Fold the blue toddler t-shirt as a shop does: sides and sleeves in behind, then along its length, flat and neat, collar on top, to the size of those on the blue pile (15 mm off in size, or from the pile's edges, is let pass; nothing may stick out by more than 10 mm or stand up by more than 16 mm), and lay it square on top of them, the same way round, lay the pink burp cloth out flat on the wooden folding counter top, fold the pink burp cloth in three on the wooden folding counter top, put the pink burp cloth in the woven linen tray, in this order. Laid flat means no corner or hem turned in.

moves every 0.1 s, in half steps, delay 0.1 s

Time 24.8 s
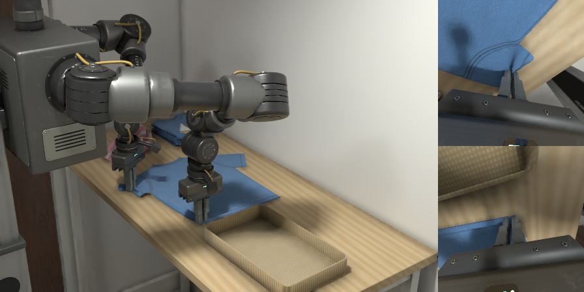C523 R488712612501600500419501441006e526612576 L434712656501600500463500407004e433610708

hold
hold
R500504500499500502500 L499504502
hold
hold
hold
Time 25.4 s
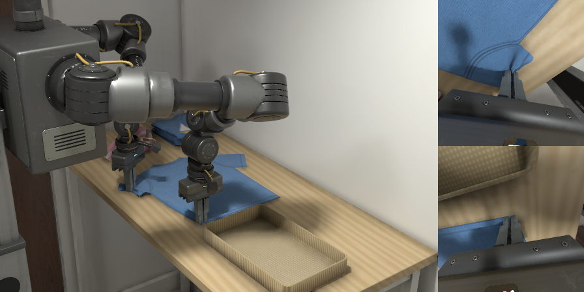C523 R488712612501600500419500441004e526612577 L434712656501600500463501407003e433610708

L499506502
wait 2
R495502497 L496500499
R492498494 L491494496
R488494489 L487488494
R486492488 L485486490
R482494487 L482490487
R480496486 L480496486
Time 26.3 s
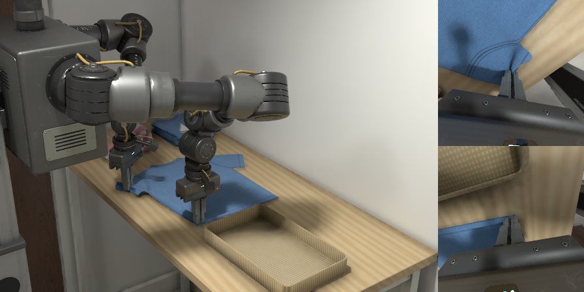C523 R486711610500600500419500441004e526611576 L432710655500600500463500407003e434609707

R480500486 L480500486
R480500486 L480502486
R479500485 L479502485
R480500486 L479500485
R482500487 L480500486
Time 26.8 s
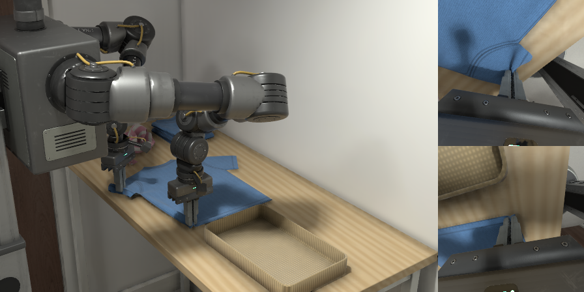C523 R481711607500600500419500441004e525613578 L427710652500600500463501407003e436611704

R484500488 L484500488
R487500491 L487500491
R489502492 L490500493
L493500495
R497500498
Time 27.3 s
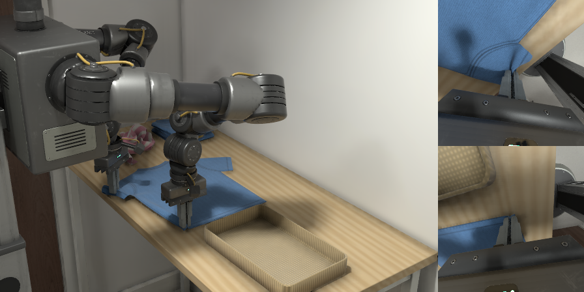C523 R477711604500600500419500441004e525614579 L423710649500600500463501407003e438613701

hold
hold
hold
R500498500499500502500 L500494500500500503500
L500488500501500508500
R500496500498500503500 L502484501504502512500
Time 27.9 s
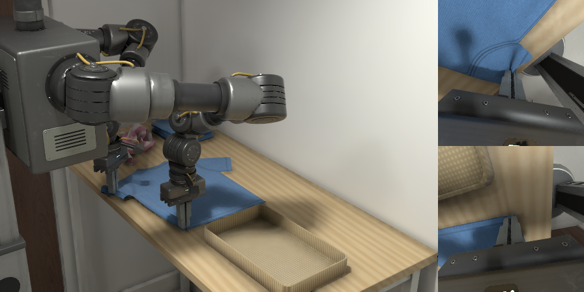C523 R477711604500600499419499441004e525614579 L423709649499600501463500407003e438612700

R500496500497500505500 L503484502505502513500
R502494501497500505500 L505480503507502515500
R502494501497500505500 L505478503507502517500
R503492502497500505500 L507474505507504517500
R503492502495500507500 L510474507509506519500
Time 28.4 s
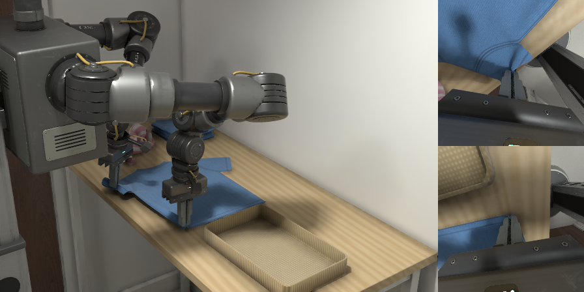C523 R477710604496600497419495441004e525613578 L424704649486599506461500408003e441606697

R505492503495500507500 L511474508508508520500e515460476
R505492503495500507500 L515472510507510522500e512462476
R507492505495500507500 L520472514507512522500
R507492505494500508500 L523474516507514522500
R508490506494500508500 L526474518505516521500
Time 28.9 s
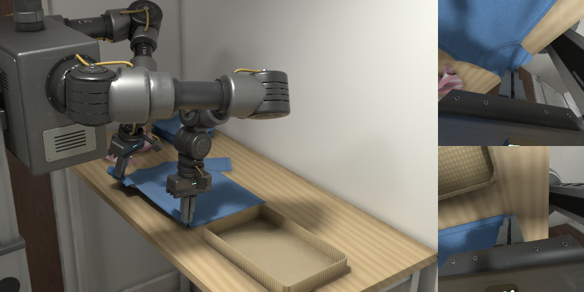C523 R478707605490599493420488442003e526610576 L428697652469594514454498411003e445597692

R510492507494500508500 L529476521505518521500
R510492507494500508500 L533476523503520520500
R511494508494502508500 L534478524502522521500
R513494509494500508500 L538482527499522519500
R513494509494500508500 L541486529497524518500
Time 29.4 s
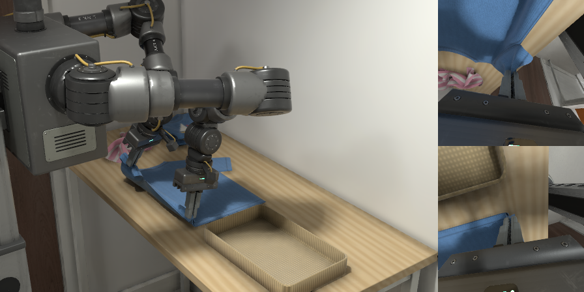C523 R481705607483598488420479443003e527608575 L436691658455586522440490420003e448591685

R515496510493500510500 L541490532496526517500
R515496510493500510500 L544494531494528515500
R515498510494500508500 L542498530492526514500
R513500509494500508500 L542502530490526510500
R513500509494500508500 L542506530489526509500
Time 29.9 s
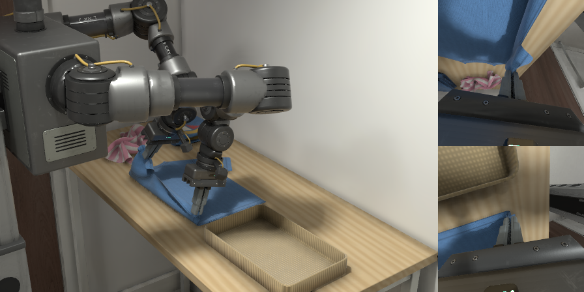C523 R485705609476595483423470444003e527607575 L447689666449581528427476436003e451589677

R513502509493500510500 L541510532484526508500e506496477
R512502511494500508500 L539514528483526507500e506504482
R510504510494500508500 L536514525484522506500e503504492
L521510515489514502500
R502500501
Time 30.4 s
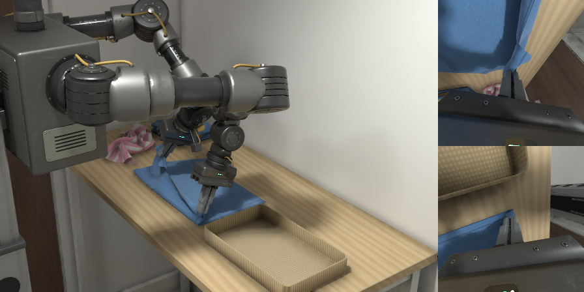C523 R488705612469592478425461446003e526608578 L457692673449582528417464457003e452590672

hold
hold
hold
hold
hold
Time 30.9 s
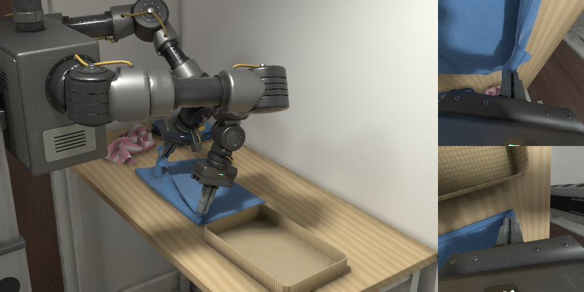C523 R488705612469592478425461446003e526608578 L457692673450582528417464458003e452590672

R500500500
hold
hold
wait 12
R503502502498500503500 L513508509492508501500e500512507
R508504506495500507500 L524518517483514503500e498526516
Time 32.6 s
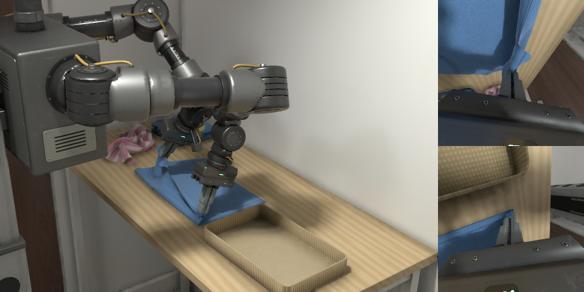C523 R488705612469592477425461446003e526608578 L457692673450582528417463459003e452590672

R510506507494500508500 L527526521478516504500
R508508506494500508500 L523528519477516501500
R507506505494500508500 L521526515477514501500e496526517
R505506503495500507500 L518524513478512499500e495530524
R505506503495500507500 L513526509478508499500
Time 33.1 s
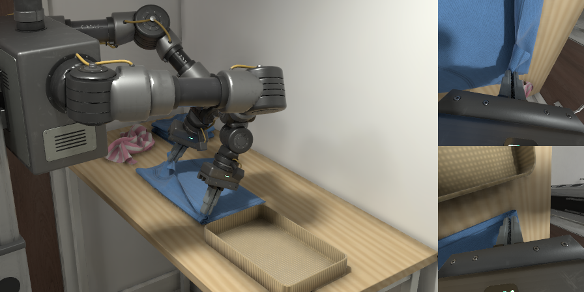C523 R490707613462589473428454448003e524610581 L463699678451586518413455478003e451596676

R503508502495500507500 L511526508480508498500
R503506502495500507500 L510524507481506499500
R502506501497500505500 L508522506481504499500
R502506501497500505500 L505522503483502500500e491528516
L503520502484502498500e492528519
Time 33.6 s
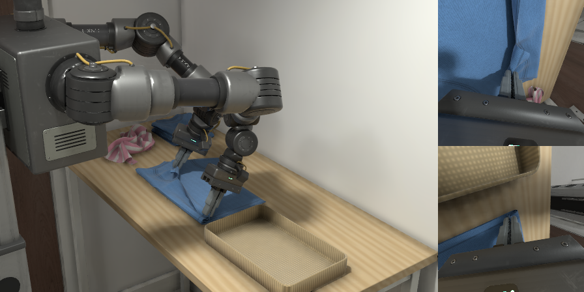C523 R491708614458586470431448450003e522611585 L466705680453588505412453490003e450602680

R500504500496500502500 L500516500487502498500e493522517
R500502500498500503500 L499512502491500499500e495510511
R498504499 L498508499494500501500e496510502
L500502500497500500500e499504502
hold
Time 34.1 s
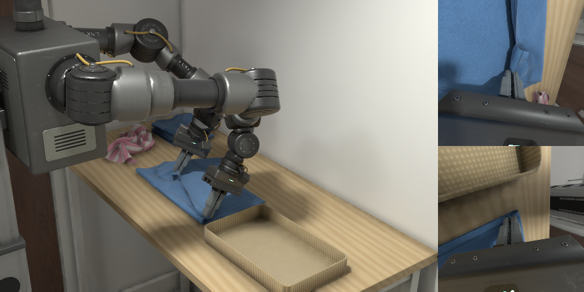C523 R491709614456584469432446451003e521613586 L466708680453588497412453495003e449607683

L500500500
hold
hold
R498498499 L498498499
R497496498 L495496497
R493496495 L492492494
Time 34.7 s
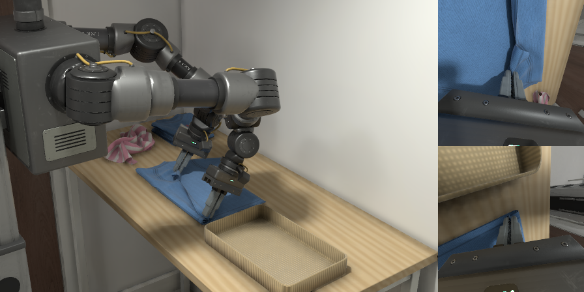C523 R491709614456584469432446451003e521613586 L466708680453588497412453495003e448607683

R492496494 L489492492
R490496493 L489494492
R490496493 L487498491
R490498493 L487502491
R490500493 L487504494
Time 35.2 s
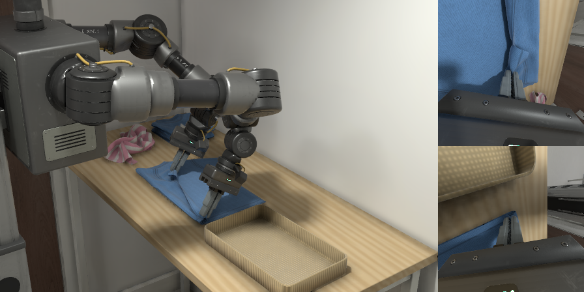C523 R489708613456584469432446451003e522612585 L463707678453588497412453495003e447605686

R492502494 L490506493
R493502495 L492506494
L495506497
hold
hold
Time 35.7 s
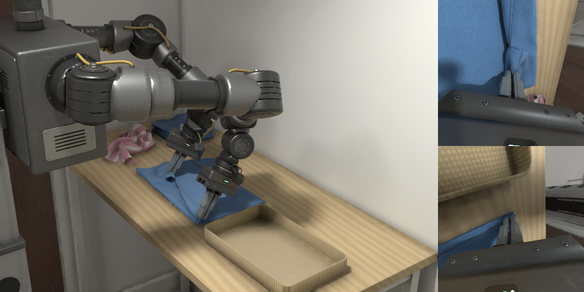C523 R487709611456584469432446451003e523613583 L461708676453588497412453495003e447606687

hold
L496492499501498498500
L494482498501494496500
L492474497501490491500
L491470496501488491500
L486468495503486490500
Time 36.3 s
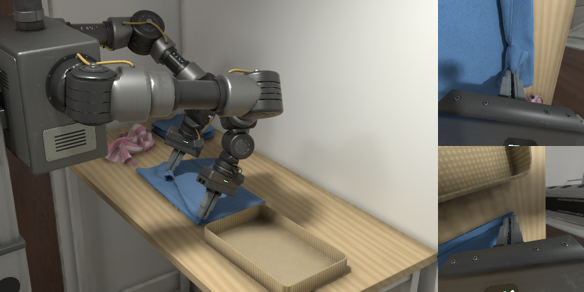C523 R487709611456584469432446451003e523613583 L460706676456590496411456491003e444603692

L483468493501486488500
L478470489502484487500
L475472487502482487500
L472474485502482487500
L468478482502482487500
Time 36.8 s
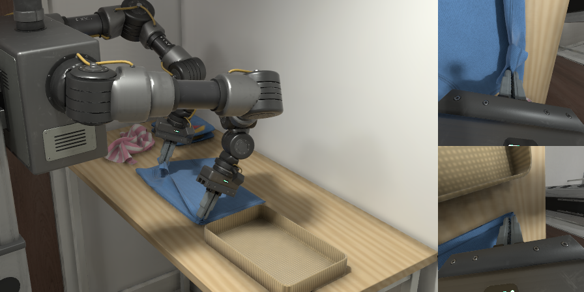C523 R487709611456584469432446451003e523613583 L456698674467594493409467477003e436596705

L467484481504482488500
L467488481504484488500e474490526
L467492481504486488500
L468494482503488490500
L473498486500490493500
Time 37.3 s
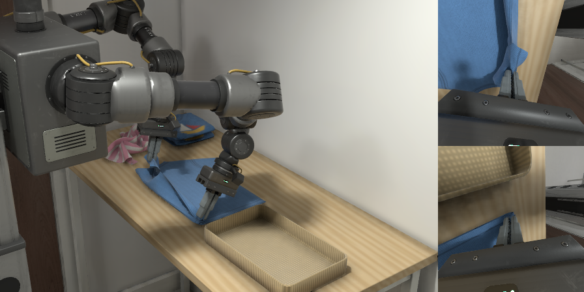C523 R487709611456584469432446451003e523613583 L447694669479598493410478463003e428594714

L478500487500492493500
L489500492501494496500
L495500497
hold
hold
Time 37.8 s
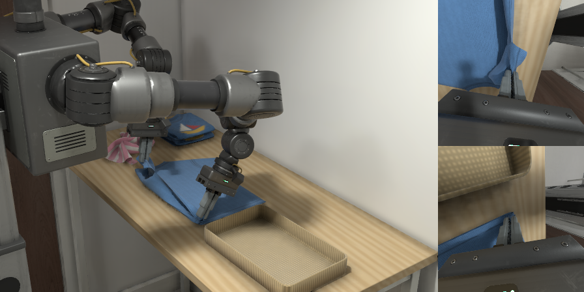C523 R487709611456584469432446451003e523613583 L443694666485599492411483457003e426594716

hold
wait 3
L496498495501496498500
L488494489502490497500
L482492484503484495500
L478492482505482496500
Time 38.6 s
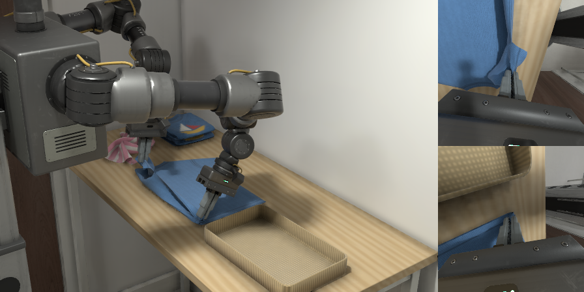C523 R487709611456584469432446451003e523613583 L442693666486599492412484455003e426594716

L475496480506478495500
L475498477505476493500
L475500477505476493500
L475504480505476493500
L475508480506476495500
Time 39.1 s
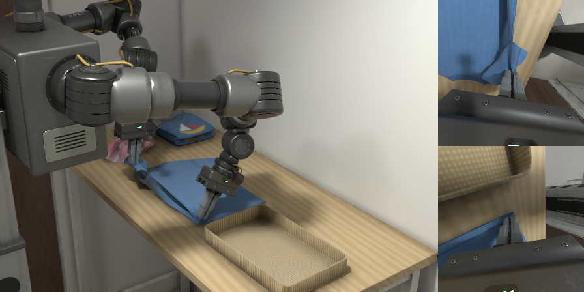C523 R487709611456584469432446451003e523613583 L436692660492600495422491438003e427595716

L475512480506474495500
L479514481505478493500
L484516484505480493500
L486514488503484495500
L489512492502486497500
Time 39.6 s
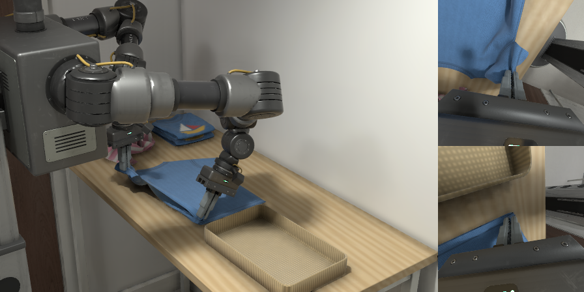C523 R487709611456584469432446451003e523613583 L431695655498600498436498423003e431599711

L493506495
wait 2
L500500500
hold
L502498501
L505494503500504503500
L509488509499508504500e497478508
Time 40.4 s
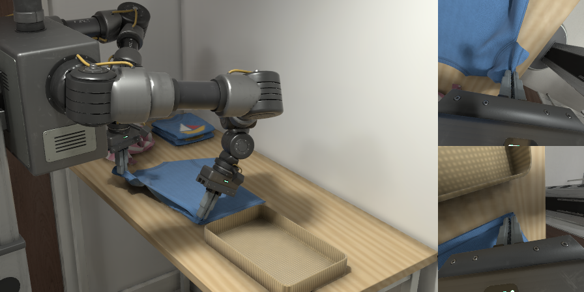C523 R487709611456584469432446451003e523613583 L429697654500600499441499420003e433601709

L512486511498510506500
L517484514497512505500
L518484516495514507500
L521482519494516508500
L524484522496516509500
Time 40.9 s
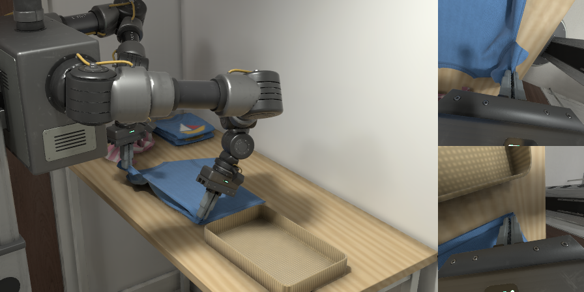C523 R487709611456584469432446451003e523613583 L433693657495600497433495426003e430596712

L528488522496518509500
L530490524495520511500
L531494525495520511500
L532496528495522511500
L534502529495522511500
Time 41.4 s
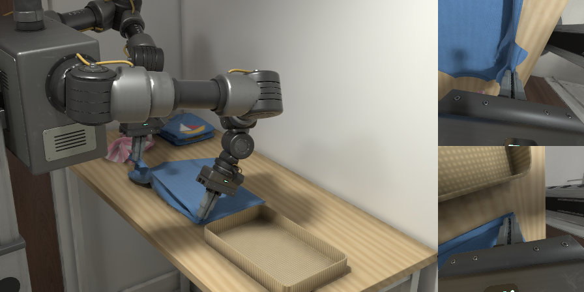C523 R487709611456584469432446451003e523613583 L440690663485599494423485438003e427593715

L534506529495522511500
L533510526495522511500
L531514525495524511500
L530518524495524511500
L529522521495522511500
